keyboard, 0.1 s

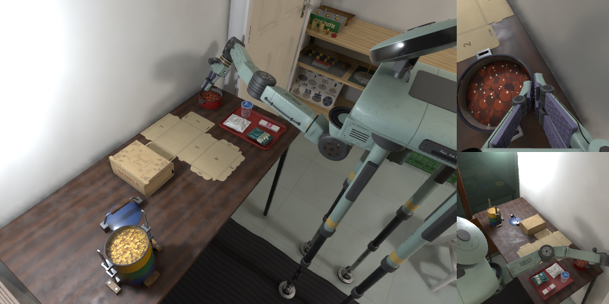R -44 866 1275, -53 80 -28, -47 0 88, 3. Base. Camera 925, 6 72 69, 100 -8 0

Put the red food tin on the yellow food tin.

> r2 x3
